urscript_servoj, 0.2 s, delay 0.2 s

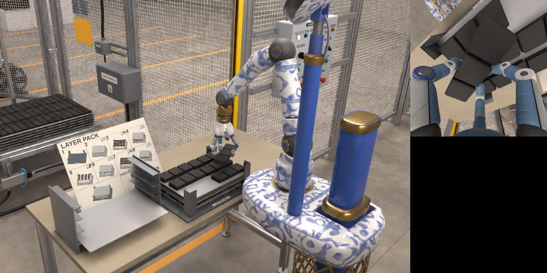R joints 19 16 27 126 -13 39 -10, 413 27 950, 1 -1 -100, 90 44 0, 53, tips 0 -44 147, 24 18 144, -24 18 144. Torso joints 554. Base. Camera -696 1166 1773, 66 -62 -43, -68 -74 1
servoj([0.3345, 0.2868, 0.4645, 2.2064, -0.2187, 0.6812, -0.1735])
rq_move(160)
set_thumb([0.000, -0.044, 0.147])
set_index([0.024, 0.018, 0.144])
set_middle([-0.024, 0.018, 0.144])
set_torso([0.554])
set_base([0.000, 0.000, 0.0000])

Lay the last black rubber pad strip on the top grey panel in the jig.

servoj([0.0111, 0.2917, 0.4642, 2.1884, -0.2034, 0.7012, 0.4229])
rq_move(188)
set_thumb([0.000, -0.027, 0.143])
set_index([0.024, 0.006, 0.142])
set_middle([-0.024, 0.008, 0.143])
